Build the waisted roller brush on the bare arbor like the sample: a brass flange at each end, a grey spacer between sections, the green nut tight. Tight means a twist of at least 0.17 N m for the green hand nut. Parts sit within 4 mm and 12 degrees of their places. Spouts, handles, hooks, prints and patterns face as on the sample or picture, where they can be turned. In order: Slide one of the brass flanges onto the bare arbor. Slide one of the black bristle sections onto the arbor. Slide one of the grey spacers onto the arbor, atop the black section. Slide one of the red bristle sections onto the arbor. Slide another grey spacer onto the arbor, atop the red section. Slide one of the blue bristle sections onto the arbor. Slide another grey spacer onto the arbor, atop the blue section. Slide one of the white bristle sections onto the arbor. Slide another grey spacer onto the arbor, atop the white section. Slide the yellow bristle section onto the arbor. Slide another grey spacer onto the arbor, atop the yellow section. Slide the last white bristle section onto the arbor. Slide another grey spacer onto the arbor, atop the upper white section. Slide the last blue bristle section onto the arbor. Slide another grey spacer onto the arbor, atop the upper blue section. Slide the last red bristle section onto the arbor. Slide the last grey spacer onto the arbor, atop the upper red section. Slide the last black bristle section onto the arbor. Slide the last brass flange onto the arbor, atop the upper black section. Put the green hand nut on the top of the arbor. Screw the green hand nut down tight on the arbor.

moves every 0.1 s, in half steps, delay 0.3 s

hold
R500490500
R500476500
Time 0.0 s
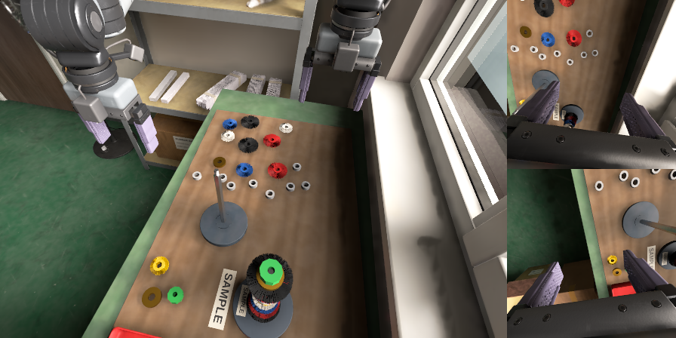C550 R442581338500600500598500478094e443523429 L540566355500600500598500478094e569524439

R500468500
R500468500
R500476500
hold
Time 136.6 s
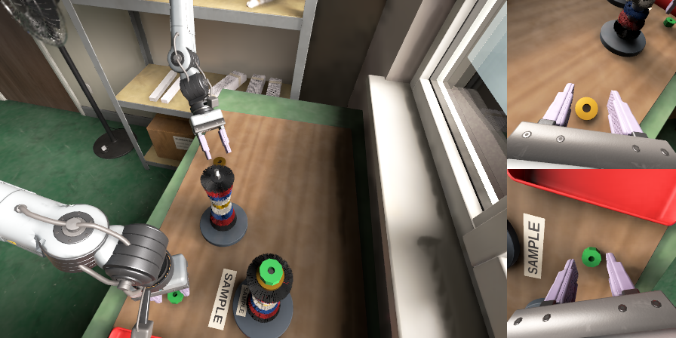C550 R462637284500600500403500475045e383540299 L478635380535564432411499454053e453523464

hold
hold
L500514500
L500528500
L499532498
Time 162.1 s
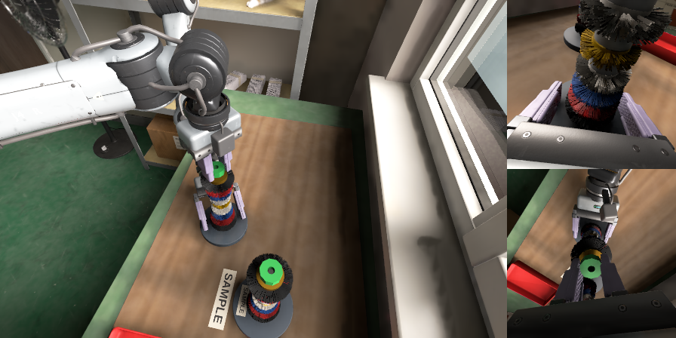C550 R485590328500600500582500558029e401540297 L487638324531545416406500466087e454539419

R497502503500608500500
R497502503500608500500
R497502503500610500500
R499502503500610500500
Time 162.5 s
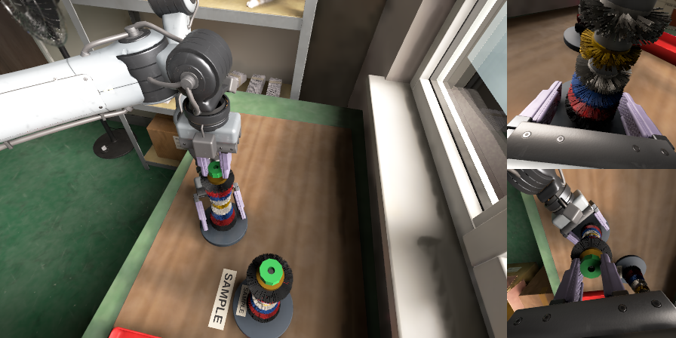C550 R485590328500600500597500477029e406539294 L487638324531545416406500466087e454539419

R499502503500608500516e519496495
R499502503500610500500e510498498
R499502503500602500500
R499500503500564500500
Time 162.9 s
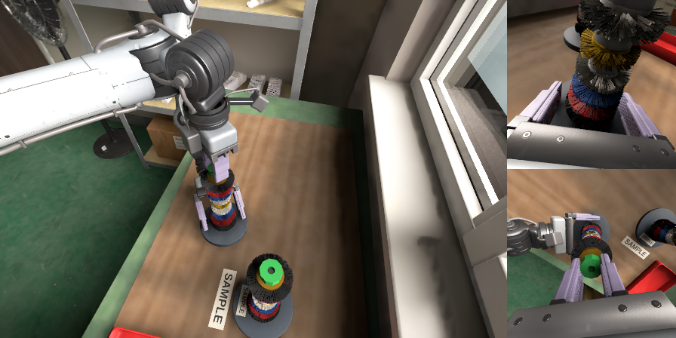C550 R485590328500600500549500413029e412538292 L487638324531545416406500466087e454539419

hold
R498500501500502500500
hold
hold
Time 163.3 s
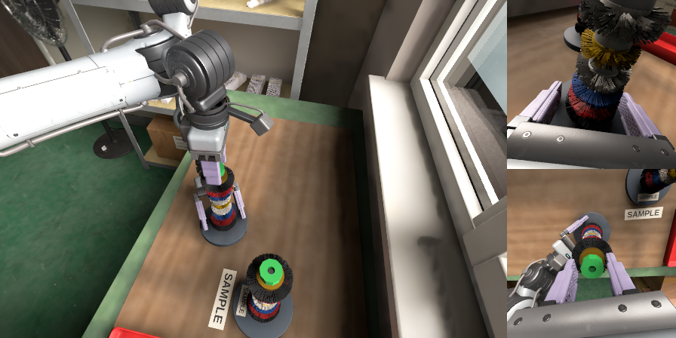C550 R485590329500600500491500400045e415538292 L487638325531545416406500466087e454539419

hold
R498502501500454500500
R498502501500408500500
R496502501500392500500
R498500501500390500500
R497500499500390500500
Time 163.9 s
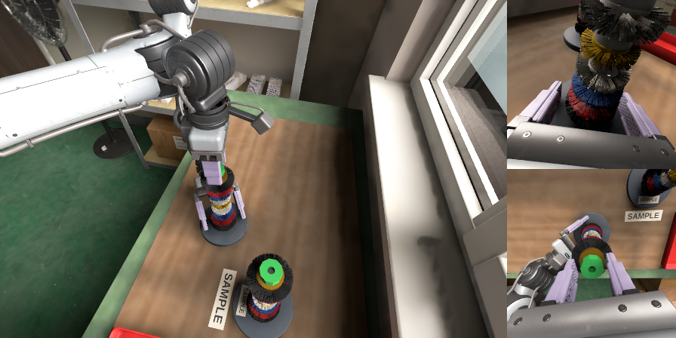C550 R485590328500600500505500400045e414538292 L487638325531545416406500466087e454539419

R498502501501390502500
R498502501500390500500
R496500501502390499500
R496500501501390502500
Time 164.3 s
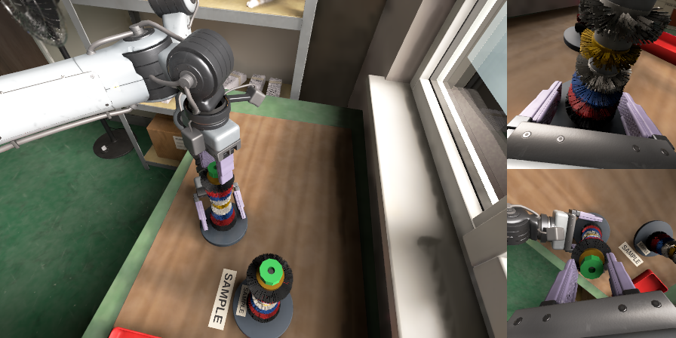C550 R485590328500600500577500437045e408539294 L487638325531545416406500466087e454539419

R499500503500392500500
R498502501502392499500
R496502501500390500500
R498502501500390500500
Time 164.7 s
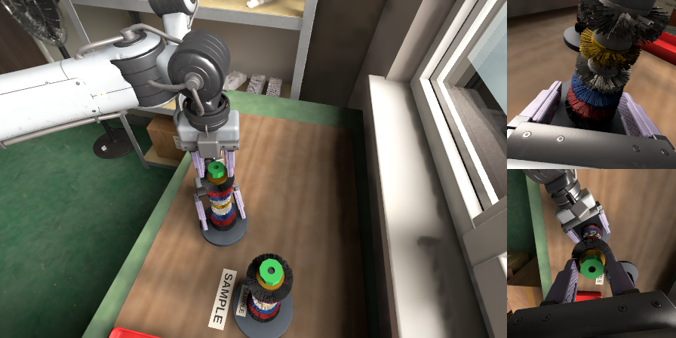C550 R485590328500600500599500515045e403540296 L486638325531545416406500466087e454539419

R498500501500392500500
R496500501501390502500
R498500501501390502500
R498502501500390500500
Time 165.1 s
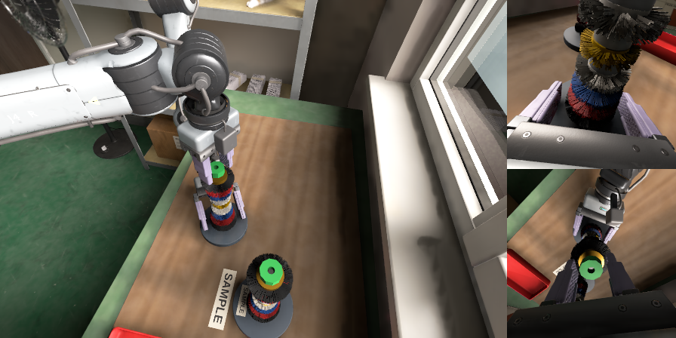C550 R485590328500600500555500584045e399540299 L486638325531545416406500466087e454539419

R498502501500392500500
R498502501500392500500
R498500501500390500500
R496500501500390500500
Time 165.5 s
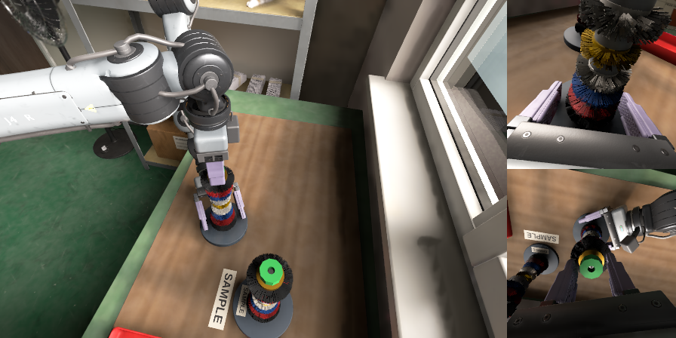C550 R485590328500600500474500597045e398540303 L487638325531545416406500466087e454539419

R499500503500392500500
R498502501500392500500
R498502501501390502500
R496502501501390502500
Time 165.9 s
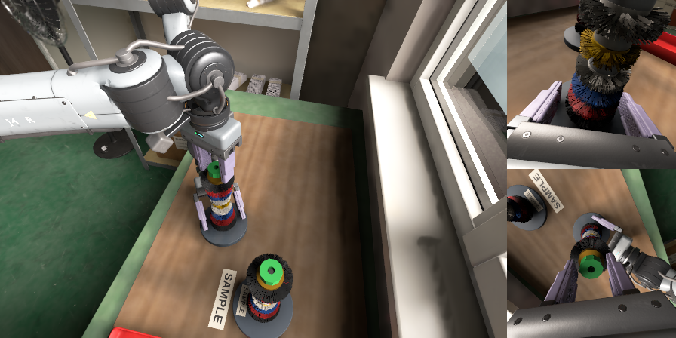C550 R485590328500600500411500546045e399540307 L487638325531545416406500466087e454539419

R499500503500392500477
R498500501500392500500
R497500499500398500500e508498510
R498500501500436500500
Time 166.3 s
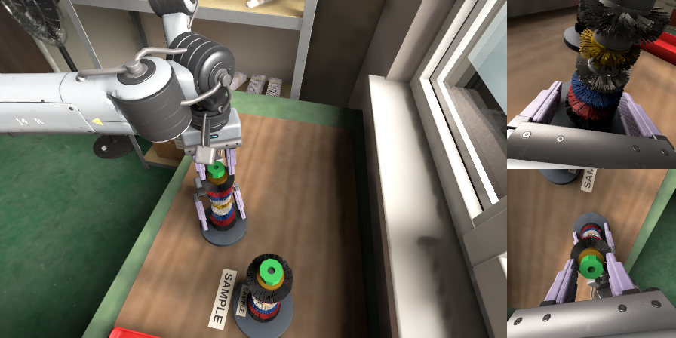C550 R485590329500600500406500465045e401539312 L487638325531545416406500466087e454539419

R498502501500478500500
hold
hold
hold
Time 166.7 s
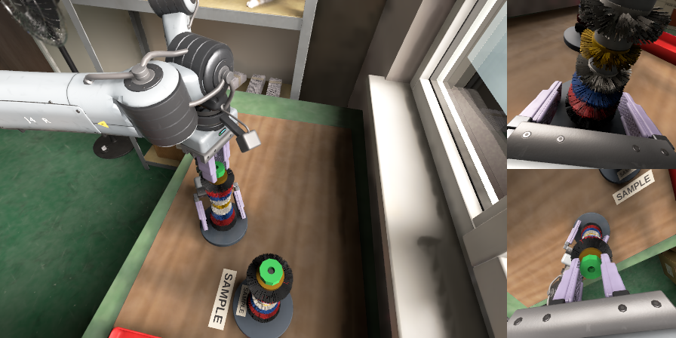C550 R485590328500600500450500413030e403539314 L486638325531545416406500466087e454539419

R498502501500500500490
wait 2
R498502501500546500500
R498502501500594500500
R498502501500610500500
R498502501500610500500
R498502501500610500500
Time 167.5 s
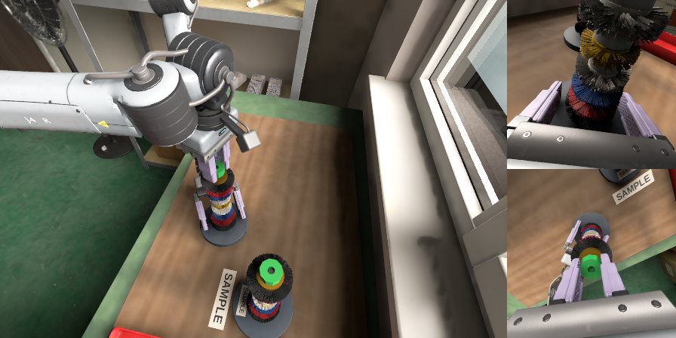C550 R485590328500600500440500420030e403539314 L487638325531545416406500466087e454539419

R498502501500610500500
R498502501500608500500
R498502501500608500500
R498502501500610500500
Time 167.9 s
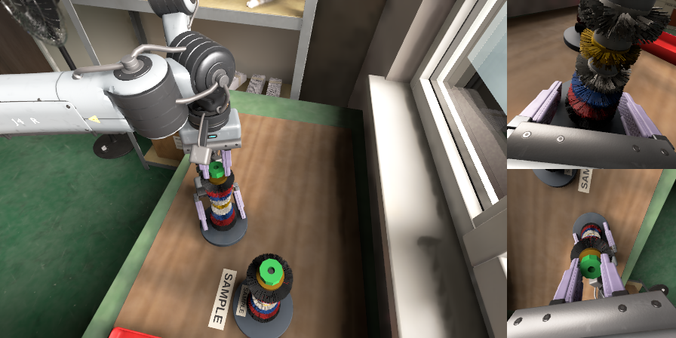C550 R485590328500600500400500492030e400540309 L486638325531545416406500466087e454539419

R496502501500610500500
R496502501500610500500
R496502501500610500500
R496502501500610500500
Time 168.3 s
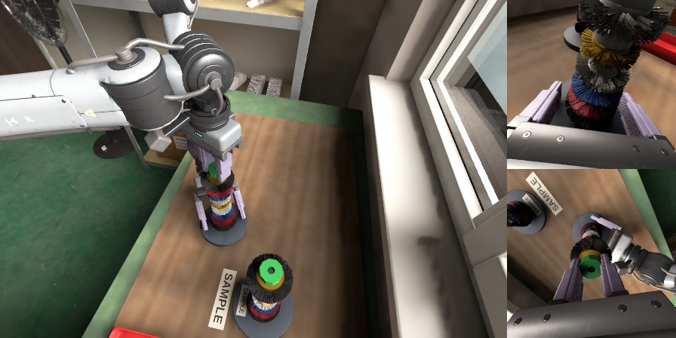C550 R485590328500600500427500568030e398540305 L487638325531545416406500466087e454539419

R496502501500608500500
R496502501498608501500
R496502501500610500500
R497502503500610500500
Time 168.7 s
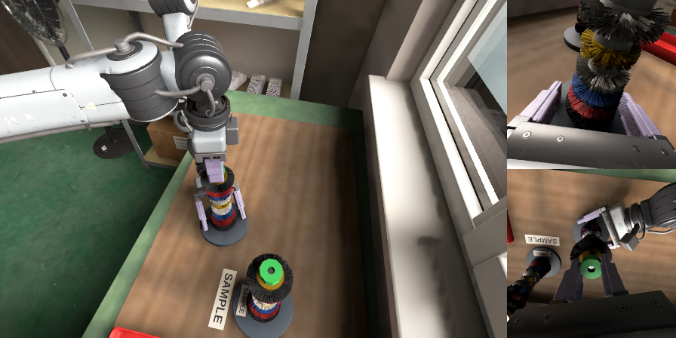C550 R485590328500600500502500600030e398540301 L487638324531545416406500466087e454539419

R497502503501610502500
R497502503501608502500
R497502503500608500500
R497502503501610502500
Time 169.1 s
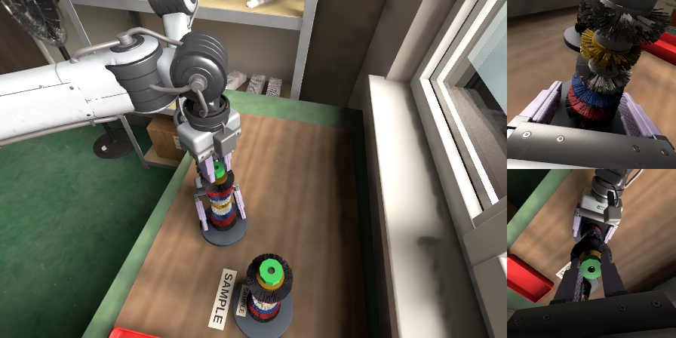C550 R485590328500600500576500566030e401540297 L487638324531545416406500466087e454539419

R497502503501610502500
R497502503500608500500
R497502503500610500500
R499502503501610502500
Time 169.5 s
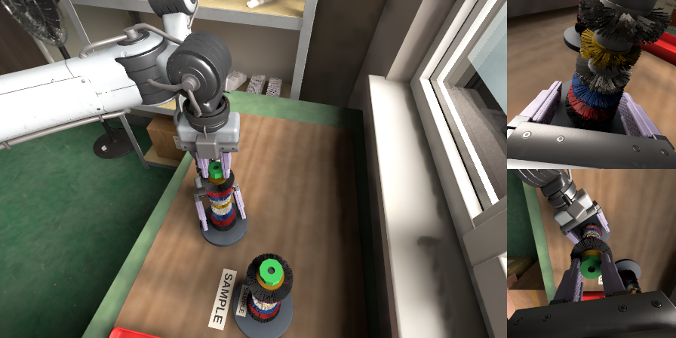C550 R485590328500600500599500488030e405540295 L487638324531545416406500466087e454539419

R499502503500608500515
R499502503500608500500e509498501
R499502503502602499500
R499502503502564499500
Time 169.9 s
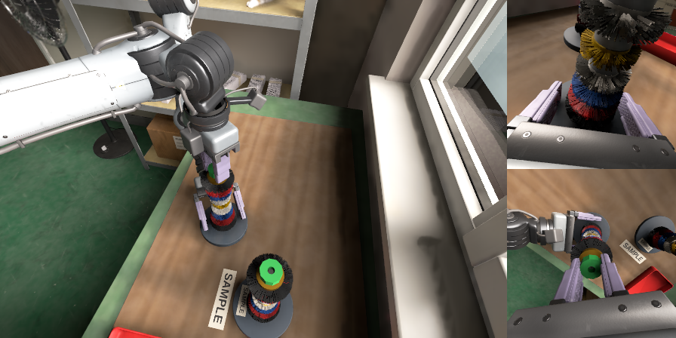C550 R485590328500600499557500418030e411538293 L487638324531545416406500466087e454539419

hold
R497500503500502500500
hold
hold
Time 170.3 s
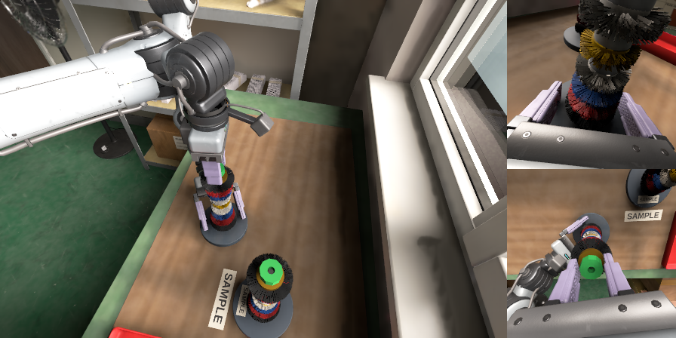C550 R485590328500600500492500400044e414538292 L487638325531545416406500466087e454539419

hold
R498502501501454502500
R498500501501408502500
R496500501500390500500
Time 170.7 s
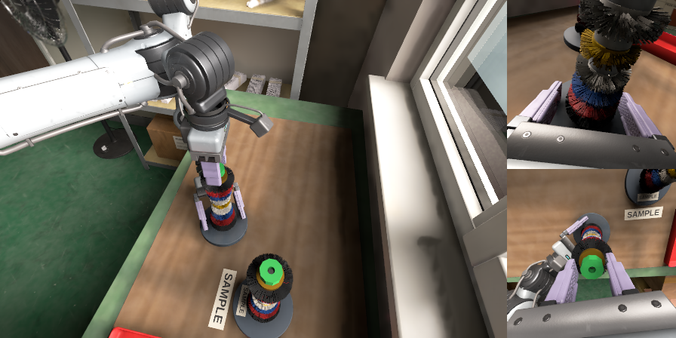C550 R485590329500600500491500400045e414538292 L487638325531545416406500466087e454539419

R497502499500390500500
R498500501500390500500
R498500501502390499500
R496500501502390499500
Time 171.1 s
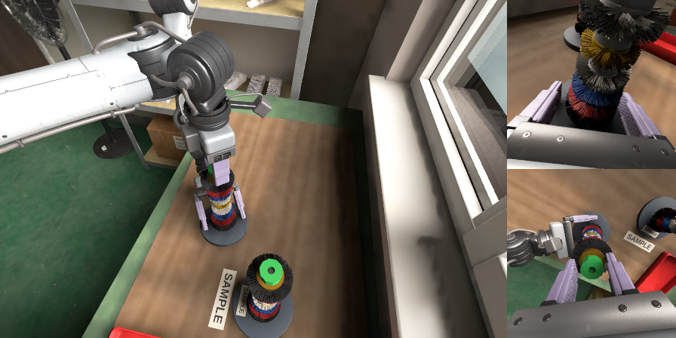C550 R485590329500600499554500416045e410539294 L487638325531545416406500466087e454539419

R496502501500392500500
R498500501500392500500
R500500500500392500500
R498502501500390500500
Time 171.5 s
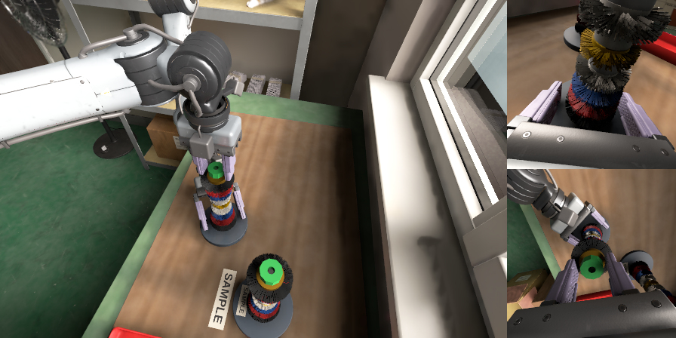C550 R485590328500600500599500484045e404540296 L486638325531545416406500466087e454539419

R496502501501390502500
R496500501501390502500
R498500501500390500500
R499500503500392500500
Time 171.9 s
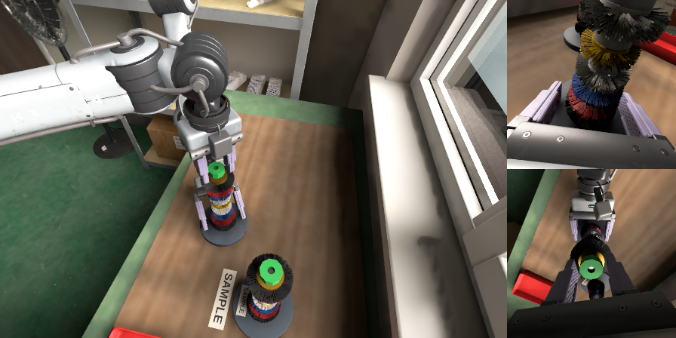C550 R485590328500600500578500563045e400540298 L487638325531545416406500466087e454539419

R499500503500392500500
R498500501500390500500
R496502500501390502500
R496500501501392502500
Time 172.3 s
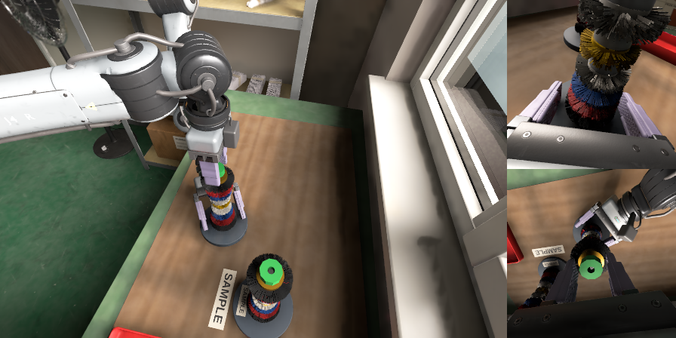C550 R485590329500600500506500600045e399540301 L486638325531545416406500466087e454539419

R498500501500390500500
R500500500500390500500
R498502501500392500500
R499500503500392500500
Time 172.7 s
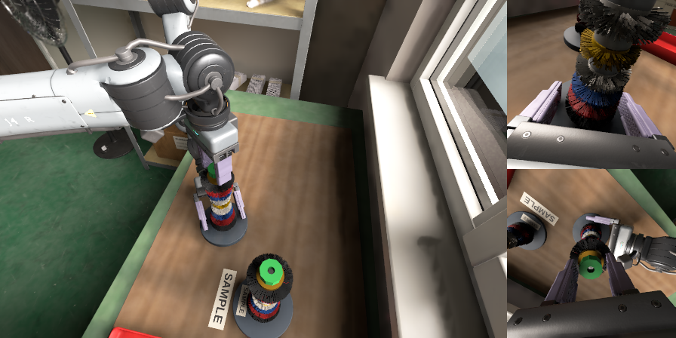C550 R485590329500600500430500571045e398540305 L487638325531545416406500466087e454539419

R496500501500390500477
R498500501500390500500
R498502501501398502500
R498500501501436502500
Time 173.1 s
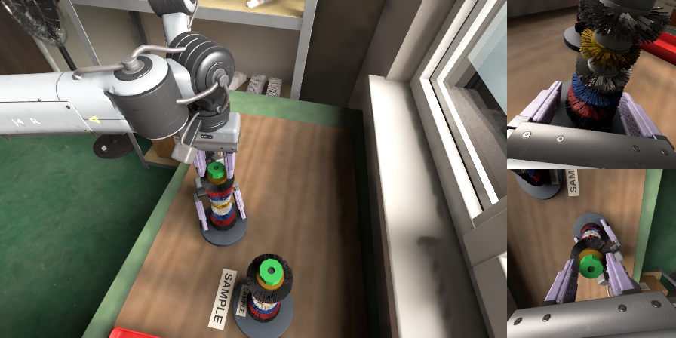C550 R485590328500600500400500496045e400540309 L486638325531545416406500466087e454539419

R498500501
hold
hold
hold
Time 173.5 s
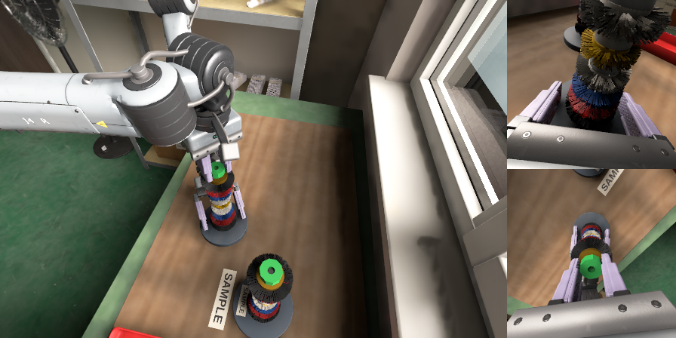C550 R485590328500600500420500440031e403539314 L487638325531545416406500466087e454539419

hold
R498500501500546500500
R498500501500592500500
R498500501498608501500
R498500501498608501500
R498500501500606500500
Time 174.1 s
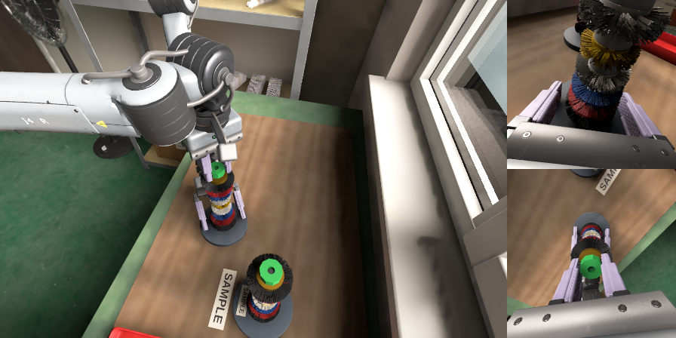C550 R485590328500600500412500452031e402539313 L487638325531545416406500466087e454539419

R498500501500608500500
R498500501500608500500
R498500501500608500500
R496500501500608500500
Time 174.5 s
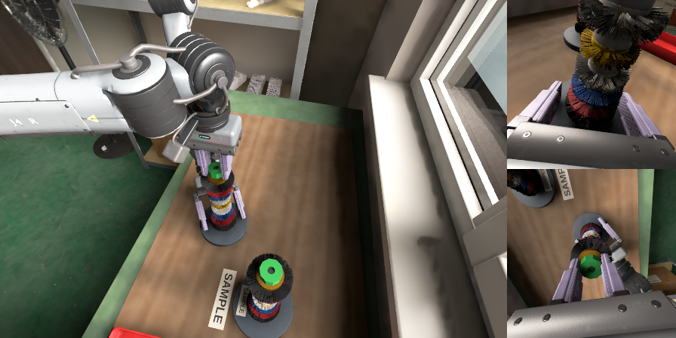C550 R485590328500600500405500531031e399540308 L486638325531545416406500466087e454539419

R496500501500608500500
R496500501500608500500
R496500501500608500500
R497500503500608500500
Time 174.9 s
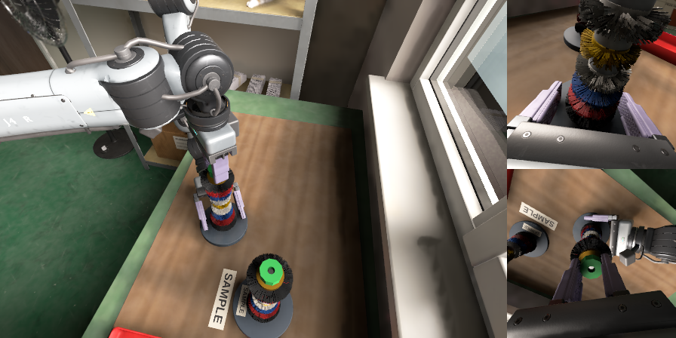C550 R485590328500600500459500591031e398540304 L487638325531545416406500466087e454539419

R497500503500608500500
R497500503500608500500
R497500503500608500500
R497500503500608500500
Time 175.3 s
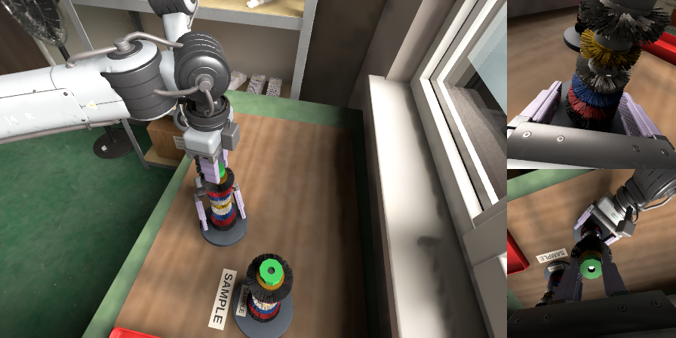C550 R485590328500600500539500592031e399540300 L487638324531545416406500466087e454539419

R497500503500606500500
R497500503500606500500
R497500503500608500500
R497500503500608500500
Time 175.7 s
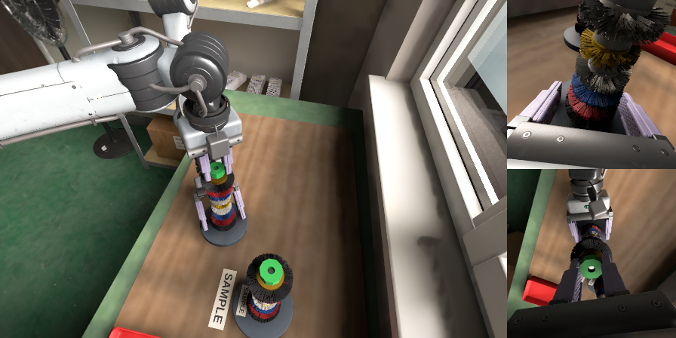C550 R485590328500600500594500534031e402540297 L487638324531545416406500466087e454539419

R499500503500608500500
R499500503500608500500
R499500503500608500500
R499500503500608500500e519496495
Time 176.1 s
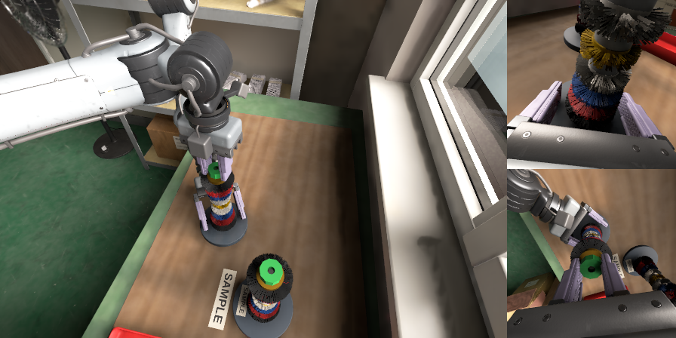C550 R485590328500600500589500454031e406539295 L487638324531545416406500466087e454539419

R499500503500600500500
R499500503500562500500
R499500503500522500500
R496500501
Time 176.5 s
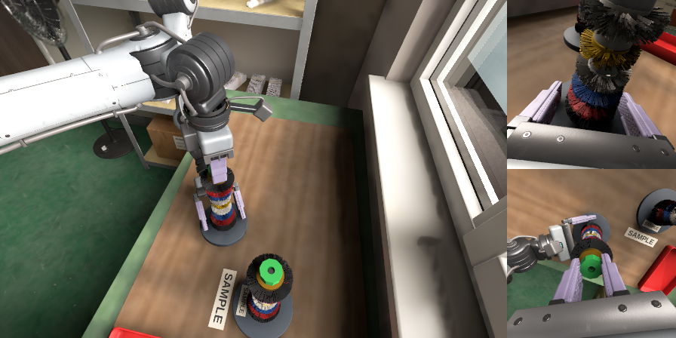C550 R485590328500600500527500404031e411538293 L487638324531545416406500466087e454539419

hold
R496500501500508500513
hold
hold
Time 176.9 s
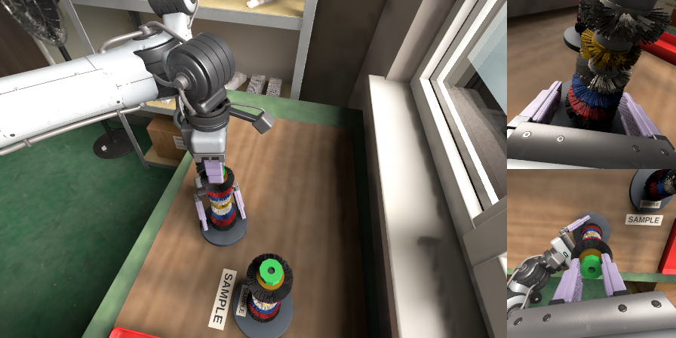C550 R485590328500600500503500400031e413538293 L487638324531545416406500466087e454539419

hold
hold
hold
R498502501
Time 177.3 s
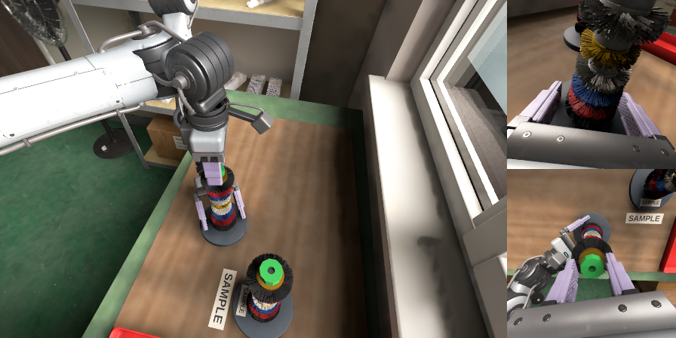C550 R485590329500600500500500400044e413538293 L486638325531545416406500466087e454539419

hold
hold
R497480499500500500526 L492506523
R494460491 L486486536
R486448471 L481462550
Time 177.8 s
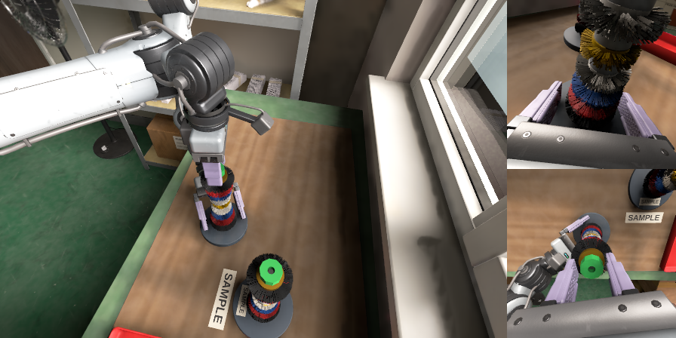C550 R485590328500600500499500400044e413538293 L487638325531545416406500466087e454539419

R479444446 L477446561503500501500
R473454431 L471450574503500501500
R469472426e457494444 L472456576503500501500
R473486437e454498464 L477468563
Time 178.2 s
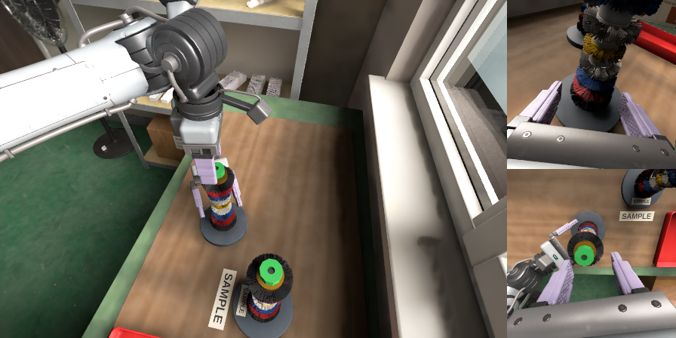C550 R483581324500600500499500400066e415536283 L483633333530549418406500466087e455537431

R480494454 L482480546
R492498475 L492490523
R497502493 L498498507
L501500502
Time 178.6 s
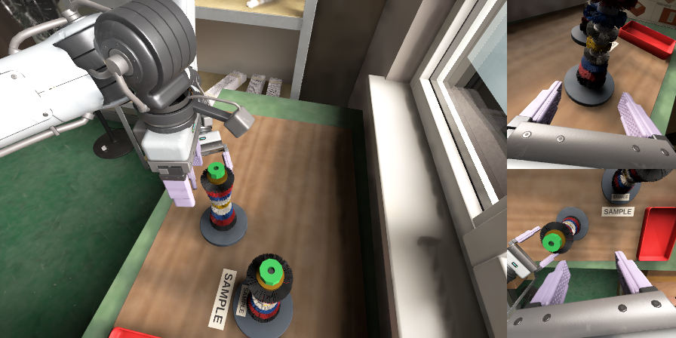C550 R477575310500600500499500400070e408534270 L478625348530550419406500466087e456531450

hold
hold
hold
R502500499
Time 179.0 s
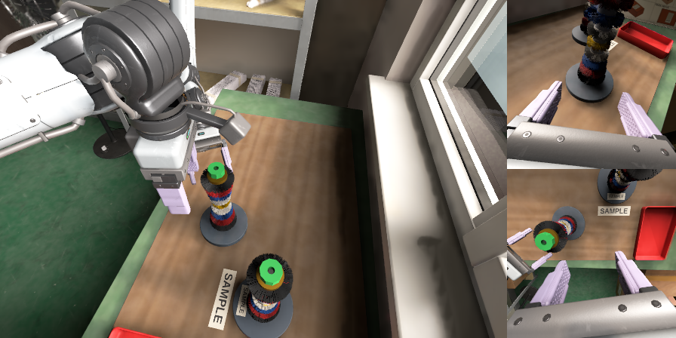C550 R476575308500600500499500400070e406534269 L477624350530550419406500466087e456529453

R504500499
hold
hold
hold
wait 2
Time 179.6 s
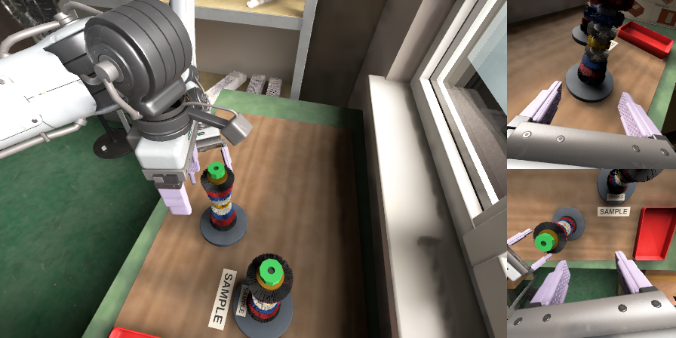C550 R477575308500600500499500400070e406534269 L477624350530550419406500466087e455529453

hold
hold
hold
hold
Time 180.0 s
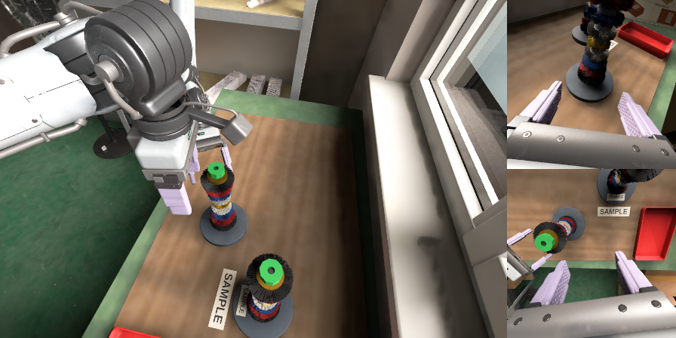C550 R477575308500600500499500400070e406534269 L477624350530550419406500466087e455529453

hold
hold
hold
hold
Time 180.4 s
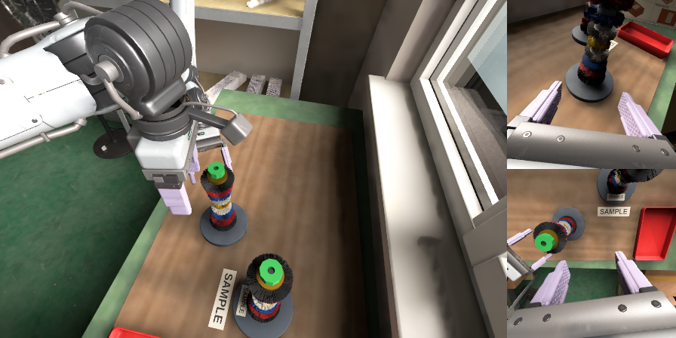C550 R477575308500600500499500400070e406534269 L477624350530550419406500466087e455529453

done
